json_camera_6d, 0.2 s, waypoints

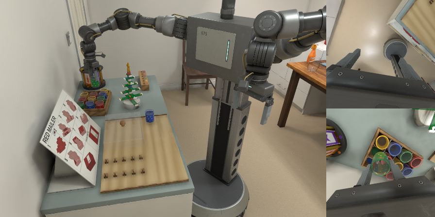R -447 -199 1551, 2 85 52, 71 35 -61, 49. L 294 14 821, 1 85 52, -55 -43 72, 110. Base. Camera 801, -1 -85 -52
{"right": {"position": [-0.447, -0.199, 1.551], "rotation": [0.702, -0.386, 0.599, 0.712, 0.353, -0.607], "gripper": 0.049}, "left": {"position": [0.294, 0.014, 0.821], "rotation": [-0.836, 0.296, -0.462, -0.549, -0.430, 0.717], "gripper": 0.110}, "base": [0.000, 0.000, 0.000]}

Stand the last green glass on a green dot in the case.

{"right": {"position": [-0.462, -0.192, 1.576], "rotation": [0.670, -0.397, 0.628, 0.743, 0.341, -0.576], "gripper": 0.043}, "left": {"position": [0.294, 0.014, 0.821], "rotation": [-0.836, 0.297, -0.462, -0.549, -0.430, 0.717], "gripper": 0.110}, "base": [0.000, 0.000, 0.000]}
